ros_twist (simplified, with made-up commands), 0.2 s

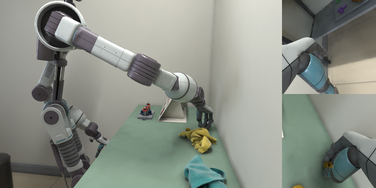R 806 -153 801, 1 1 -100, 91 42 1, 17, tips 21 38 153, 34 75 154, 10 77 154. L 216 303 444, -6 16 -99, -100 -1 6, 119, tips 22 14 152, 30 -130 154, 6 -130 154. Camera 181 -1447 1281, 17 97 -20, 98 -18 0

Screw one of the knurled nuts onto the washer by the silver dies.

right_twist: {linear: {x: -0.023, y: 0.034, z: 0.104}, angular: {x: 0.00, y: 0.00, z: 0.00}}
right_gripper: {position: 0.002}
right_thumb: {thumb_x: 0.000, thumb_y: -0.018, thumb_z: 0.010}
right_index: {index_x: 0.002, index_y: 0.011, index_z: 0.007}
right_middle: {middle_x: -0.001, middle_y: 0.007, middle_z: 0.003}
left_twist: {linear: {x: 0.000, y: 0.000, z: 0.000}, angular: {x: 0.00, y: 0.00, z: 0.00}}
left_gripper: {position: 0.119}
left_thumb: {thumb_x: 0.000, thumb_y: 0.000, thumb_z: 0.000}
left_index: {index_x: 0.000, index_y: 0.000, index_z: 0.000}
left_middle: {middle_x: 0.000, middle_y: 0.000, middle_z: 0.000}
